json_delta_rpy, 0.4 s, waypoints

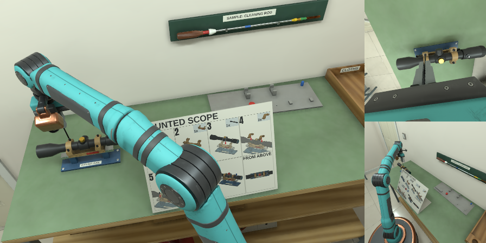R 627 551 1038, 0 0 -100, 6 -100 0, 4. Base. Camera -147 204 1757, 70 -6 -72, -15 -99 -7

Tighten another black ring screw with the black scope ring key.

{"arm": {"position": {"x": -0.4, "y": -0.2, "z": -6.4}, "rotation": {"roll": -0.3, "pitch": 0.2, "yaw": 22.9}, "grip": 0.04}, "base": {"forward": 0.0, "left": -0.2, "turn_left": 0.0}}
